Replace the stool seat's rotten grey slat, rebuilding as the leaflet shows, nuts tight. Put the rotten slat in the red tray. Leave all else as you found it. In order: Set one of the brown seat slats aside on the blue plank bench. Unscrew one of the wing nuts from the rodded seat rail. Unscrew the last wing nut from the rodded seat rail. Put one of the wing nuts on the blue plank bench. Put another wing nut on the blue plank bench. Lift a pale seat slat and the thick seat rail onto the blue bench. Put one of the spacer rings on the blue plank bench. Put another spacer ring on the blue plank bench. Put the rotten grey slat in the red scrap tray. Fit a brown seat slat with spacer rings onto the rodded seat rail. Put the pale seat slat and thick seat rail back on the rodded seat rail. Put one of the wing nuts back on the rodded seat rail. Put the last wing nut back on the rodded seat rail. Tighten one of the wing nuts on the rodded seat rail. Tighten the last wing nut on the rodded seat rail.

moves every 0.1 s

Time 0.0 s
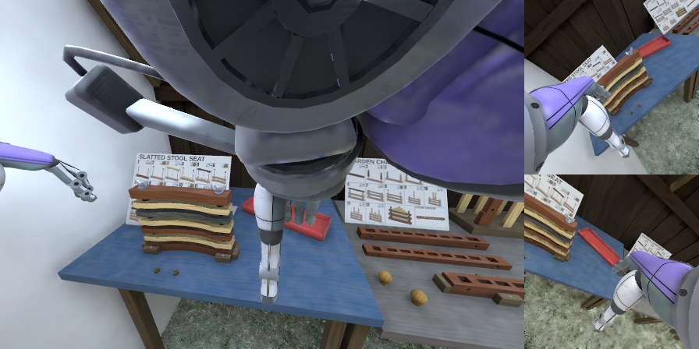C523 R505538290500600500532500595096t515488623i521606624m504606625r487607622e570506270 L412539307500600500468500405096t515512623i521394624m504394625r487393622e376551252 E519522

hold
Lm500502500
Li498500500m500519499r500511501
Li496500500m500544485r500542494
Li495500500m502555462r502563467
Lm502541456r503551448
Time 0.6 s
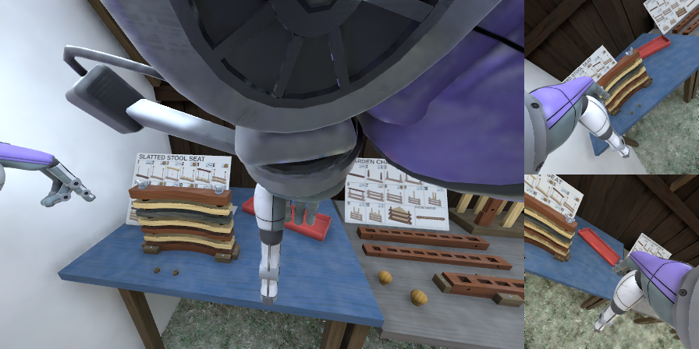C523 R505538290500600500532500595096t515488623i521606624m504606625r487607622e570506270 L412539307500600500468500405076t515512623i517395624m505447599r488449603e376551252 E519522

Li498500500m502518469r503524456
Lr501504478
Lm500501494r500501493
Lm500500495r500499496
Rm500498500 Lr500499497
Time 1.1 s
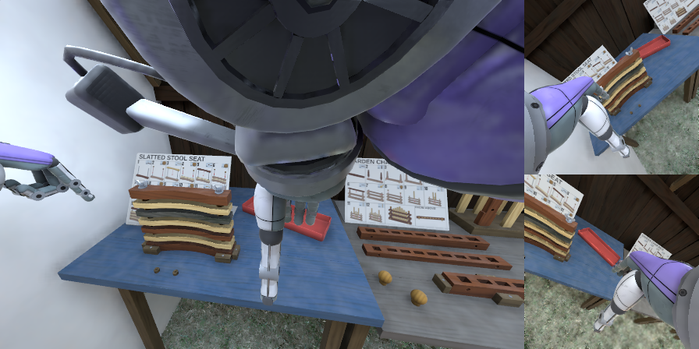C523 R505538290500600500532500595096t515488623i521606624m504606625r487607622e570506270 L412539307500600500468500405072t515512623i516394624m506456575r490460567e376551252 E519522

Ri498500500m500481499r500489501
Ri496500500m500456485r500458494
Ri495500500m502445462r502437467
Rm502459456r503449447
Ri498500500m502482469r502477457
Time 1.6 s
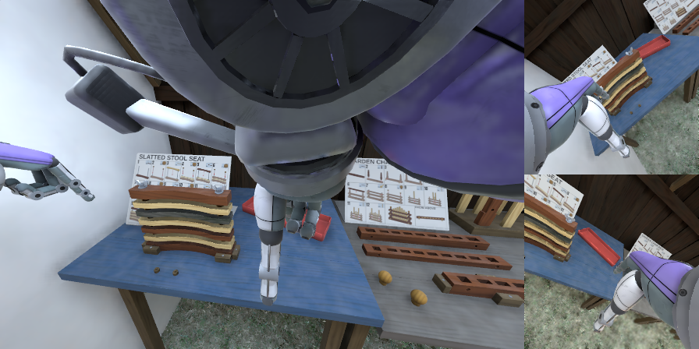C523 R505538290500600500532500595072t515488623i516604624m506546585r490540580e570506270 L412539307500600500468500405072t515512623i516394624m506456574r490460566e376551252 E519522

Rr501496479
Rm500499494r500499493
Rm500500495r500500495
R500498500 L500498500
R500492499r500501498e500492498 L500492499e501496504
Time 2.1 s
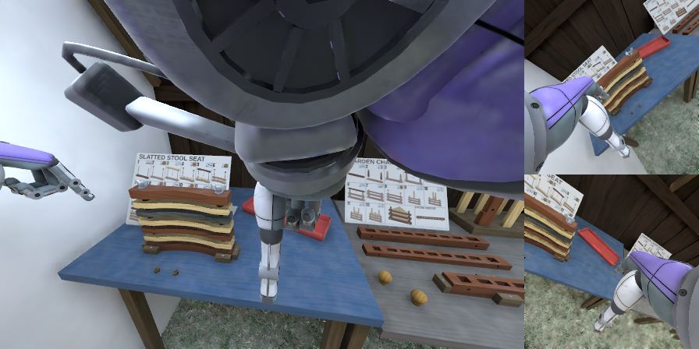C523 R505537290500600500532500595072t515488623i516605624m506544574r490540566e570506270 L412538307500600500468500405072t515512623i516394624m506456574r490460566e376551252 E519522

R500485499501500500500e500483496 L500485499501500500500e502490505
R500478500e500476494 L500478499e502483504
R500474499e500473493 L500474500e501478504
R500468499500500500500e499470491 L499469500e501473505
R500471499e500471491 L499472499500500500500e500474502
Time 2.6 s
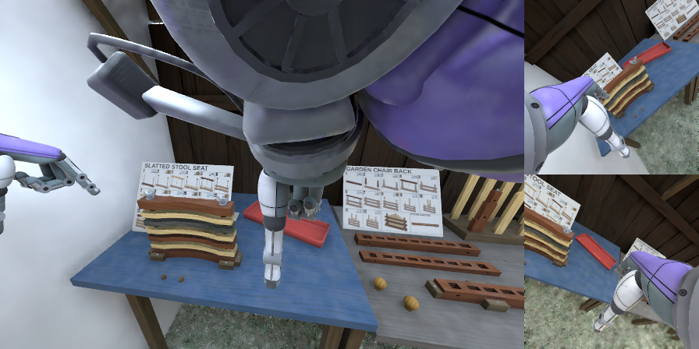C523 R506536293500600501532499595072t515488623i516605624m506544574r490540566e571505270 L413537310500600501468501405072t515512623i516394624m506456574r490460566e378553259 E519522

R499477499501500500500e500475492 L500477499501500499500e500478498
R499477500e500475491 L500477499e499478498
R500480500e500478492 L500480499e500480498
R500480499e500477491 L500480499e500479497
R500477499e500473488 L500477500e499476496
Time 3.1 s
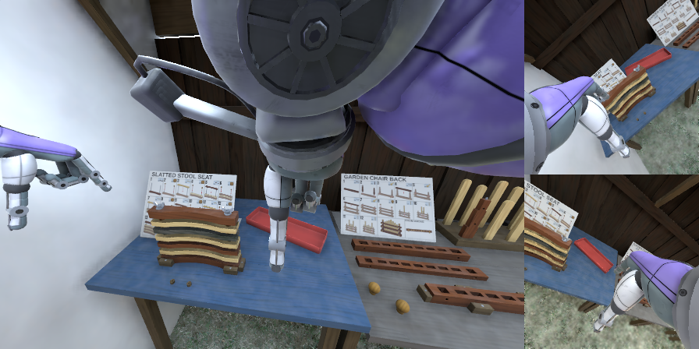C523 R508537298501600502532498595072t515488623i516605624m506544574r490540566e573505271 L415538316501600502468502405072t515512623i516394624m506456574r490460566e379554263 E519522

R500478500e500475487 L500478500e499476495
R500480500e500476486 L500480500e498476494
R500482500e500478485 L500482500e498478494
R501486501e500482485 L500486501e498480494
R501491502499500500500e500486485 L501490502499500501500e498483493
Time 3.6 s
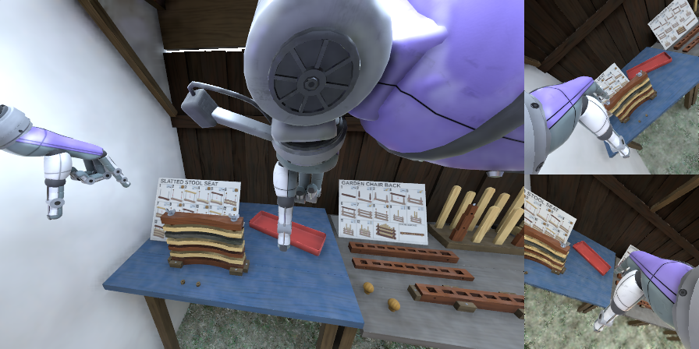C523 R511539307501600502532498595072t515488623i516605624m506544574r490540566e576505273 L418541325501600501468502405072t515512623i516394624m506456574r490460566e381554269 E519522

R501499504498500500500e500494491 L501498503
R501503503 L501502503499500500500
hold
hold
hold
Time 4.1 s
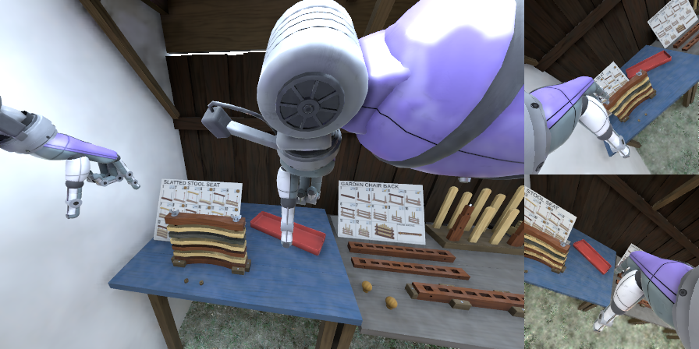C523 R512542311501600500532500595072t515488623i516605624m506544574r490540566e577506273 L419543328500600500468500405072t515512623i515394624m506456574r490460566e382553271 E519522

hold
E487503
E460508
E426515
E394522
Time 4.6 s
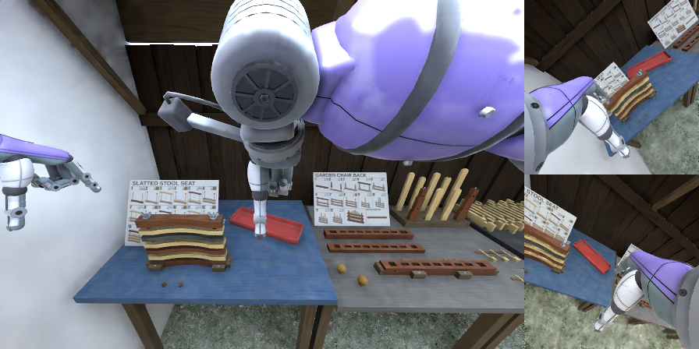C525 R496541312501600500514500599072t515488623i516605624m506544574r490540566e567505287 L401542312500600500486500401072t515512623i515394624m506456574r490460566e376553249 E508525

E373527
E368528
E378525
E402520
E438513
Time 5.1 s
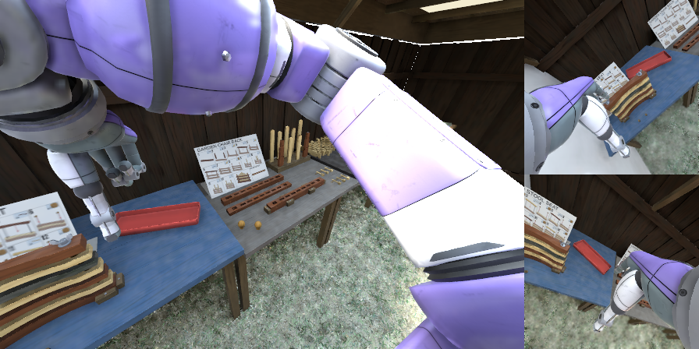C533 R446538295500600500453500588072t515488623i516605624m506544574r490540566e518502316 L369539239500600500547500412072t515512623i515394624m506456574r490460566e386549173 E472532

hold
hold
hold
hold
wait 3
B505504504
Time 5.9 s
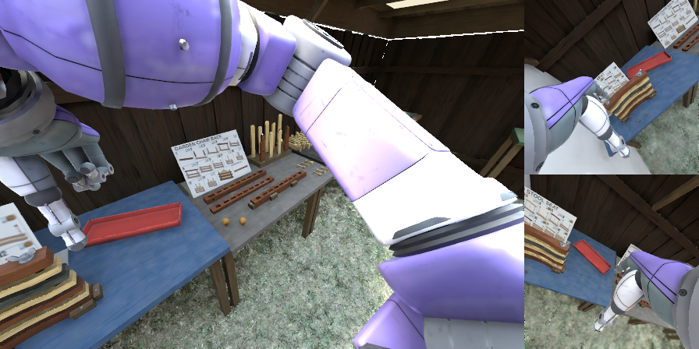C534 R441538291500600501447500585072t515488623i516605624m506544574r490540566e512501318 L369539230500600500553500415072t515512623i515394624m506456574r490460566e390549166 E468533

B515511513
B526520522
B535527530
B540531534
B542533536
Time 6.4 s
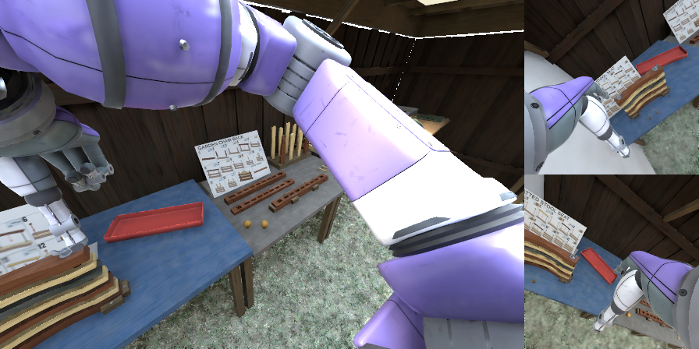C534 R441538291500600500447500585072t515488623i515605624m506544574r490540566e512501317 L369539230500600500553500415072t515512623i515394624m506456574r490460566e390549165 E468533

B540531535
B535527530
B527520523
B515512513
hold
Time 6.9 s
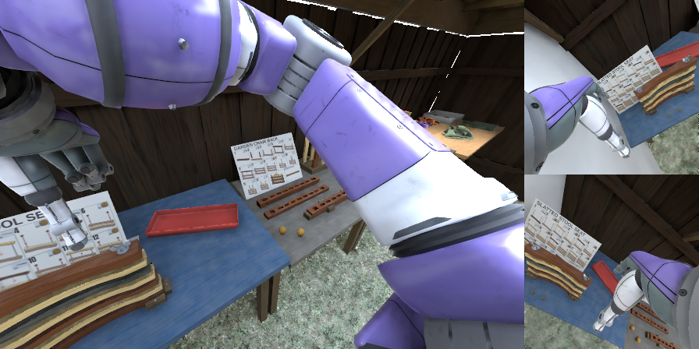C534 R442538291501600500448500585072t515488623i516605624m506544574r490540566e513501317 L369539231501600500553500415072t515512623i515394624m506456574r490460566e391549165 E468533

R505498498500500501500
hold
hold
hold
hold
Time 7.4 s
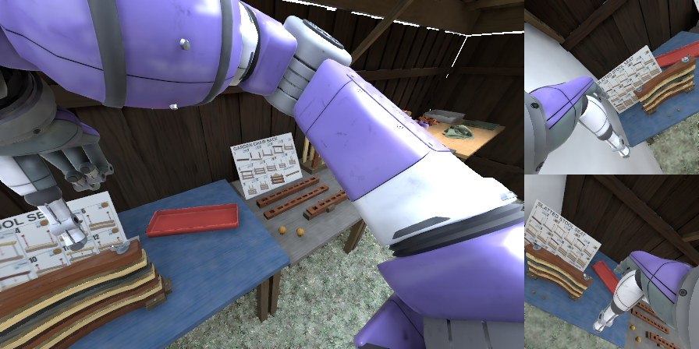C534 R441538291500600500447500585072t515488623i515605624m506544574r490540566e512501318 L369539230500600500553500415072t515512623i515394624m506456574r490460566e390549165 E468533

hold
hold
hold
hold
E505500
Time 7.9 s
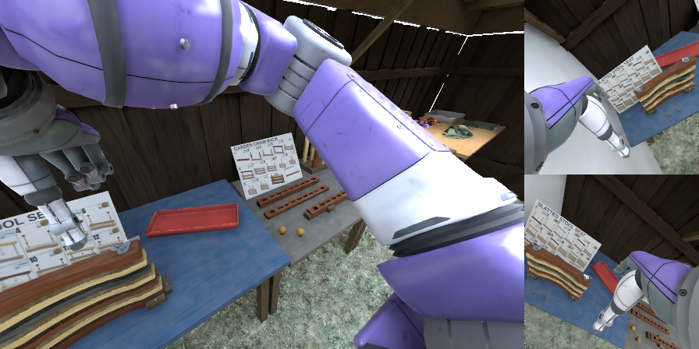C534 R441538291500600500447500585072t515488623i515605624m506544574r490540566e512501318 L369539230500600500553500415072t515512623i515394624m506456574r490460566e390549165 E468533

E526500
E557500
E589500
E606500
E603500
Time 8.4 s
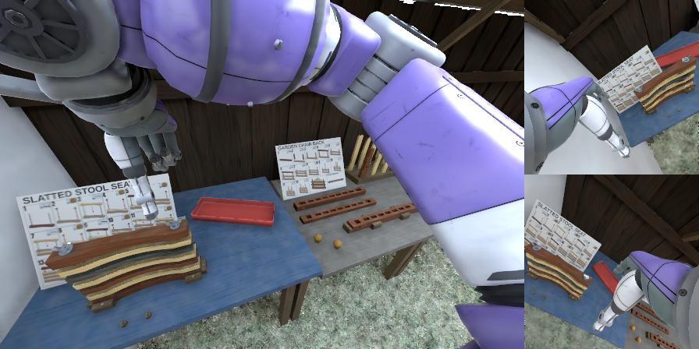C534 R463538305500600500476500597072t515488623i515605624m506544574r490540566e539501309 L376539270500600500525500403072t515512623i515394624m506456574r490460566e376549201 E486533

E581500
E548500
hold
hold
hold
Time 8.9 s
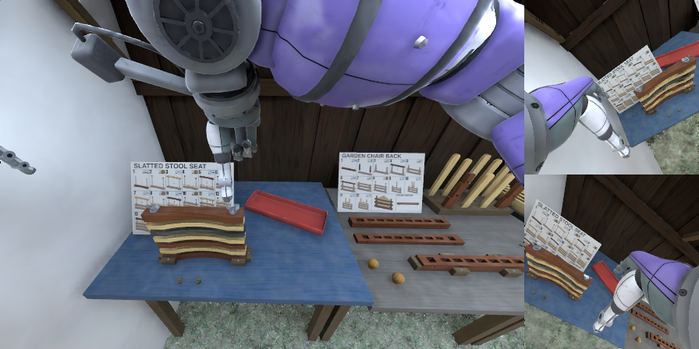C534 R487538312500600500504500600072t515488623i515605624m506544574r490540566e560501295 L393539302500600500497500400072t515512623i515394624m506456574r490460566e374549236 E502533

hold
hold
hold
R491505492492501508500t500504501i500496501e504500499
R481510483482502518500t500510501i500491501e507508502
R470509472471505528500t500511501i500489501e508524508
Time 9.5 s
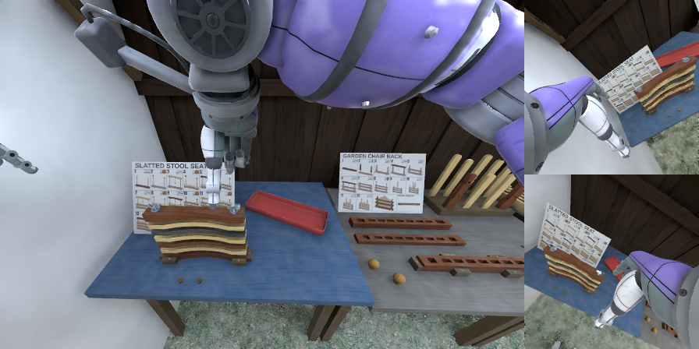C534 R481540307483597483505518598061t515495624i516598625m506544574r490540566e562502295 L393539303500600500496500400072t515512623i515394624m506456574r490460566e374549237 E502533

R464503465463508534500t500513500i500487500
R464491465460511535500t500512500i500487500
R466480468457513534500t500513500i500487500
R470467475455515533500t500503500i500498500
R476459484454517531500t500511500i500490500m500500499r500500499
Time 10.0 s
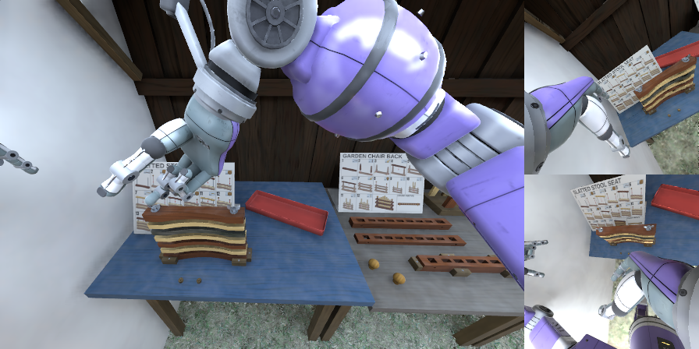C534 R461528289428536441492581559039t515510624i516583625m506544574r490540566e565523300 L393539303500600500496500400072t515512623i515394624m506456574r490460566e374549237 E502533

R482453496454518528500t500501500i500498500m501500500r500500501
R487449505452519527500t500504500i500495500m500500501r500500501
R494448517452518526500i500498500m500500501
R501450527451518524500t501515498i501484498m500500498r500500498e509524497
R508453539449518523500t500501500i499500500m500500499r500500499
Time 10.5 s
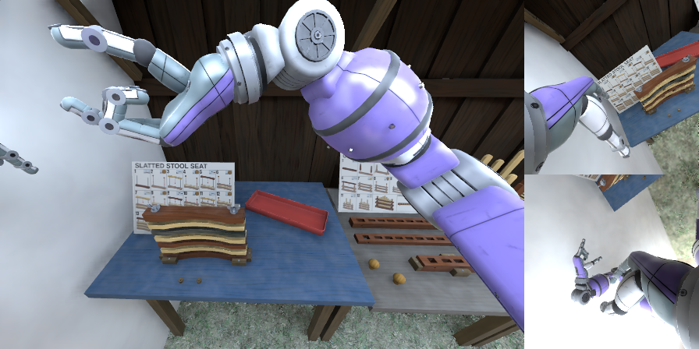C534 R456499297414456475458590487021t516520624i516570625m506544573r490540566e568538300 L393539303500600500496500400072t515512623i515394624m506456574r490460566e374549237 E502533

R514458548450517523500t499500500
R520466556450517522500t499495501i499508501m500500501r500500501
R526475561449517522500
R531487564450516521500
R534497564451515520500
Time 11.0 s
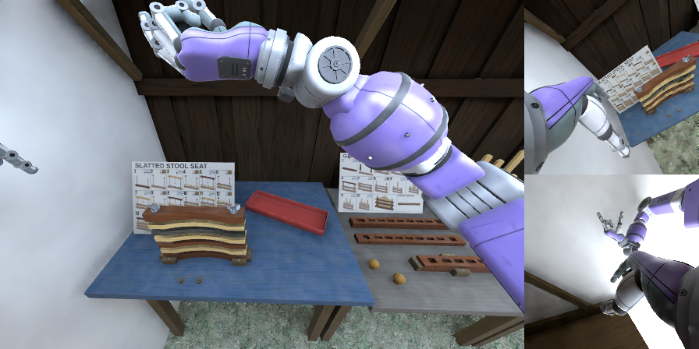C534 R470485331440439552422531446029t515516625i515577625m506544574r490540566e577541297 L393539302500600500496500400072t515512623i515394624m506456574r490460566e374549237 E502533

R538507563452515520500
R541516561453515521500
R544527558454515520500
R545536554454516519500
R544544546455516519500
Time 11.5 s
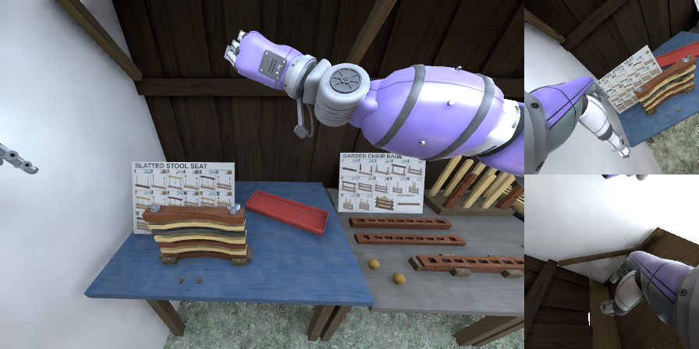C534 R493499363475490596412461473029t515516625i515577625m506544574r490540566e591522288 L393539303500600500496500400072t515512623i515394624m506456574r490460566e374549237 E502533

R544550540455516519500
R543556531457516518500
R542559522458517517500
R541564514458517516500e506485491
R538564505459517516500
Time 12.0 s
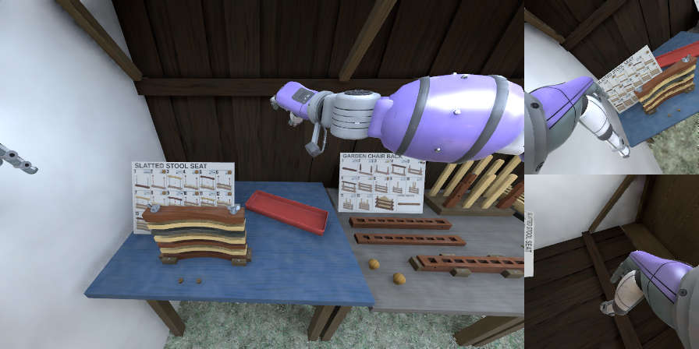C534 R516533375495558581432439540029t515516625i515577625m506544574r490540566e596515283 L393539302500600500496500400072t515512623i515394624m506456574r490460566e374549237 E502533

R537565496458519515500
R536565487458520514500
R533563477458520513500e504492493
R530560474460519512500e502495496
R519542491474511506500
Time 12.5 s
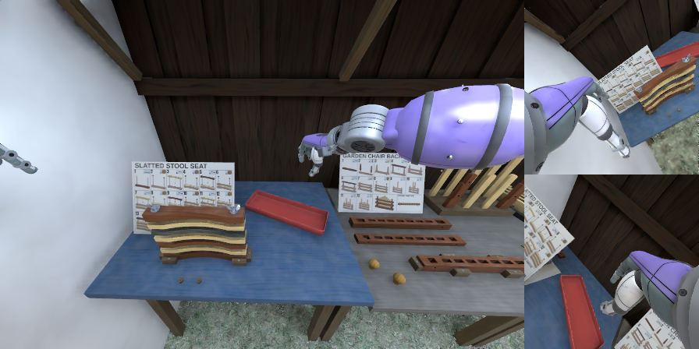C534 R534568364494597523468476592029t515516625i515577625m506544574r490540566e598512279 L393539302500600500496500400072t515512623i515394624m506456574r490460566e374549237 E502533

R507526513488501501500
R503521530494495499500
R503522538496493498500
R504524541496492498500
R505524540496493498500
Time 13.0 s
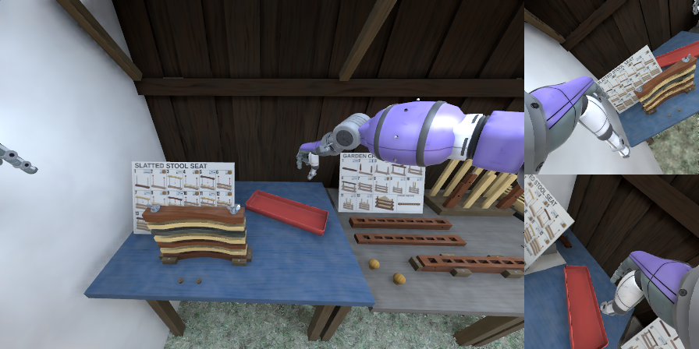C534 R536580381495599511458488590029t515516625i515577625m506544574r490540566e588519289 L393539302500600500496500400072t515512623i515394624m506456574r490460566e374549237 E502533

R504522535497494498500
R502517527498495498500
R501509514
R501503504
R501500501
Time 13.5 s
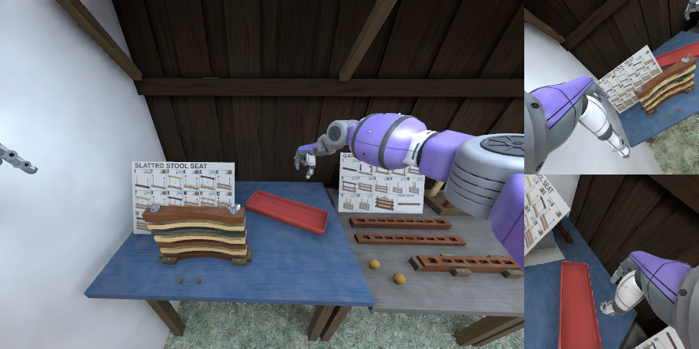C534 R537586390496600508453491588029t515516625i515577625m506544574r490540566e577530297 L393539302500600500496500400072t515512623i515394624m506456574r490460566e374549237 E502533

R500501500500500500500
hold
R500500500
R500501500 L500501500
R500508500499500500500e503510502 L500505501499500500500e501506504
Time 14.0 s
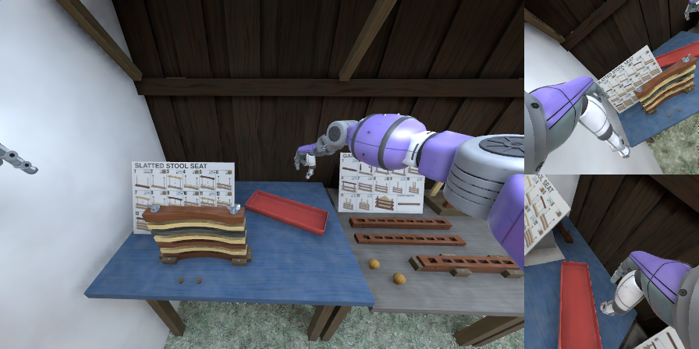C534 R537586390496600508453491588029t515516625i515577625m506544574r490540566e577530297 L393539302500600500496500400072t515512623i515394624m506456574r490460566e374549237 E502533

R500518500498500500500e509524505 L500513503e502514509
R501528500e516536507 L500521504498500500500e502525514
R500527501499500500500e518541507 L501524502e503531515
R500527500e516543506 L500527500e503534512
R500525500e514542505 L500526498e502531507
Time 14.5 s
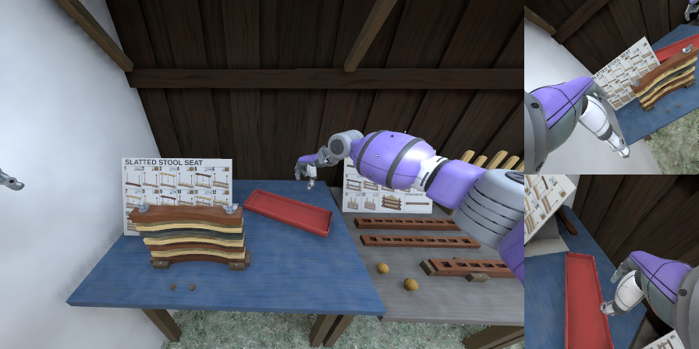C534 R537592380496600504453494588029t515516625i515577625m506544574r490540566e583539290 L392542294500600498496498400072t515512623i515394624m506456574r490460566e375553233 E502533

R500518500e512535504 L500520498e499523504
R500517500e510534503 L500520499e499521502
R500518500501500500500e508534503 L500520500e499521501
R499518500e506534503 L500520500e499520500
R500516500e505531503 L500518499e499519500
